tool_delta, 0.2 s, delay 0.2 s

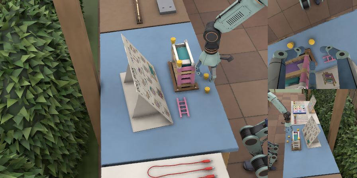R 257 1042 1082, 0 100 0, -73 0 -68, 46, tips 0 -31 146, 27 16 147, -27 16 146. Base. Camera 1164, -7 71 70, 100 10 0

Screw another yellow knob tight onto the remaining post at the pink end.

R499500551500500494501i500500500m500500500 B500500500
